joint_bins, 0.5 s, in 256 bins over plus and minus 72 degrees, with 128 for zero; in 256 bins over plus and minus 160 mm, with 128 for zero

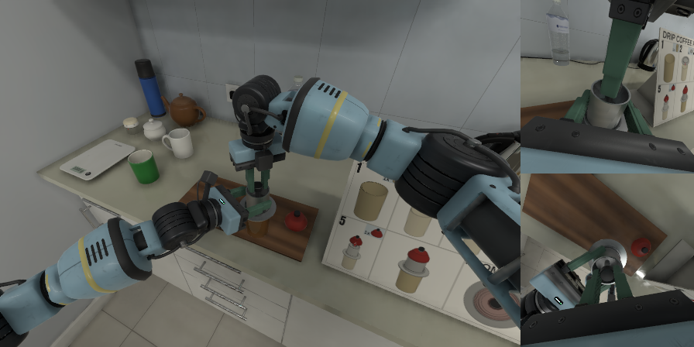R joints 96 7 -79 70 -97 98 42, 511 -4 1061, -1 0 -100, 36 -93 -1, 23. L joints 53 34 -62 107 -146 23 19, 511 -5 1019, 58 -78 -24, -80 -60 -1, 57. Torso joints 506. Base. Camera 112 -2 1440, 76 -2 -65, -2 -100 0

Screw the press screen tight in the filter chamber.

124 127 134 128 123 131 232 0 128 128 128 128 128 128 128 109 128 128 128 128
